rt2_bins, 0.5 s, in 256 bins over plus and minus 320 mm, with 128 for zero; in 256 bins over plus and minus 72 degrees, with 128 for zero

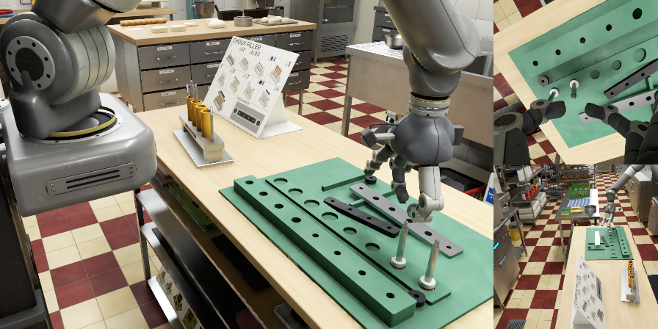R 551 -243 982, 0 0 -100, 46 89 0, 28, tips 0 -27 157, 30 124 157, 0 24 160, -30 122 159. Base. Camera -19 -650 1375, 46 78 -44, 86 -51 0

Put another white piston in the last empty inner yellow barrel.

0 128 127 122 128 128 128 208 128 128 128 128 128 128 128 128 128 128 128 128 128 128 128
